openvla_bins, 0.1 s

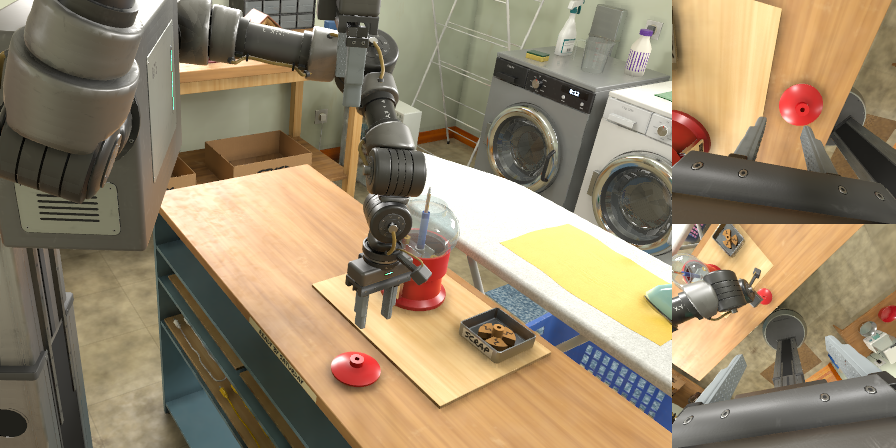R 15 -183 841, -8 87 49, 7 49 -87, 110. L 68 166 1186, -8 87 49, -82 22 -52, 49. Base. Camera 828, 8 -87 -49

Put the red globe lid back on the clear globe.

128 128 128 128 128 128 255 123 137 126 128 128 128 106 128 128 128
